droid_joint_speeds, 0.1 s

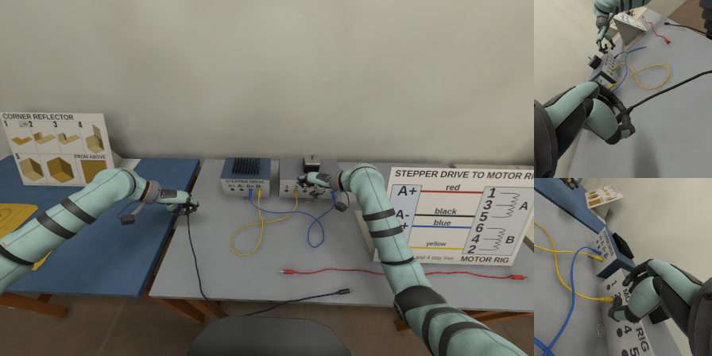R joints 29 17 -7 99 75 -86 -4, 524 -113 117, 19 23 -96, 59 75 29, 14, tips 14 21 91, 14 58 92, 5 37 62. L joints 22 64 -22 105 117 -71 -25, 426 262 107, 2 -13 -99, -38 92 -13, 2, tips 15 -28 90, 16 -47 91, 5 -37 53. Torso joints 317. Base. Camera 106 5 599, 70 3 -71, 4 -100 0

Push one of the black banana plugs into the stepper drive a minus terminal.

[0.00, 0.00, 0.00, 0.00, 0.00, 0.00, 0.00, 0.83, 0.000, 0.000, 0.000, 0.000, 0.000, 0.000, 0.000, 0.000, 0.000, 0.59, -0.64, -0.33, -0.72, 0.21, -0.31, -0.44, 1.00, 0.000, 0.000, 0.000, 0.000, 0.000, 0.000, 0.000, 0.000, 0.000, 0.000, 0.000, 0.000, 0.00]
